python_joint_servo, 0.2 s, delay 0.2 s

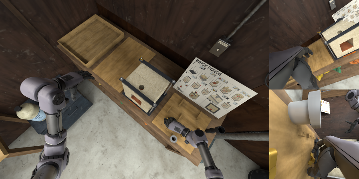R joints -22 22 86 102 -42 -158, 333 -266 25, 77 5 -64, 4 99 13, 29, tips 13 16 124, 23 77 126, 5 43 74, -11 40 66, -27 37 60. L joints 9 20 131 36 -100 -8, 451 270 361, 0 0 -100, -86 50 0, 96, tips 15 25 117, 27 -118 116, 5 -119 117, -17 -119 114, -42 -113 95. Torso joints 786. Base. Head 0 68. Camera 216 0 934, 37 0 -93, 0 -100 0
right.servo_j([-0.379, 0.381, 1.497, 1.782, -0.732, -2.753])
right.gripper.move(0.029)
right.move_thumb(0.013, 0.016, 0.124)
right.move_index(0.023, 0.077, 0.126)
right.move_middle(0.005, 0.043, 0.074)
right.move_ring(-0.011, 0.040, 0.066)
right.move_little(-0.027, 0.037, 0.060)
left.servo_j([0.153, 0.346, 2.294, 0.626, -1.749, -0.136])
left.gripper.move(0.096)
left.move_thumb(0.015, 0.025, 0.117)
left.move_index(0.027, -0.118, 0.116)
left.move_middle(0.005, -0.119, 0.117)
left.move_ring(-0.017, -0.119, 0.114)
left.move_little(-0.042, -0.113, 0.095)
torso.move(0.786)
base.move(0.000, 0.000, 0.000)
head.move(-0.001, 1.195)

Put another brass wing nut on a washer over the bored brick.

right.servo_j([-0.376, 0.380, 1.490, 1.783, -0.734, -2.755])
right.gripper.move(0.008)
right.move_thumb(0.015, 0.023, 0.124)
right.move_index(0.023, 0.070, 0.126)
right.move_ring(-0.012, 0.040, 0.067)
left.servo_j([0.154, 0.347, 2.295, 0.627, -1.750, -0.135])
left.move_index(0.028, -0.119, 0.116)
left.move_middle(0.005, -0.120, 0.118)
left.move_little(-0.042, -0.114, 0.094)
